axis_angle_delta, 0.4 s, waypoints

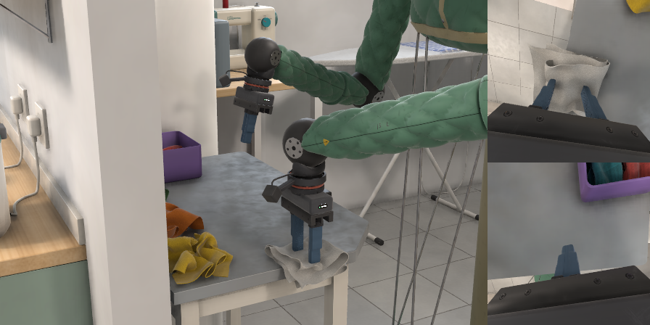R 563 -182 102, 23 6 -97, 26 -97 0, 0. L 590 314 15, 0 -1 -100, 17 -99 1, 50. Base. Camera 1019 1442 560, -25 -92 -30, -96 27 -2

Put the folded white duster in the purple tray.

right position: 0.0 0.0 0.0; rotation: 0.97 -0.26 0.00 0.1
left position: -0.2 1.0 2.9; rotation: -0.98 -0.19 0.00 5.6; gripper: 5.3
base: 0.0 0.0 0.0
